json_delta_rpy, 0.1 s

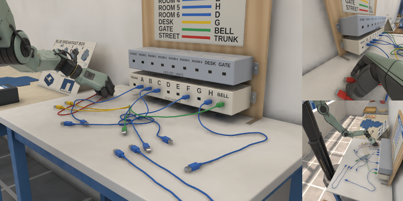R 758 36 18, 64 3 -77, 2 -100 -2, 15, tips 20 32 148, 20 80 150, 8 52 89, -13 49 79. Base. Camera -422 -690 366, 88 38 -27, 39 -92 -2

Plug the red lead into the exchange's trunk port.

{"arm": {"position": {"x": -0.4, "y": 0.1, "z": -0.7}}}
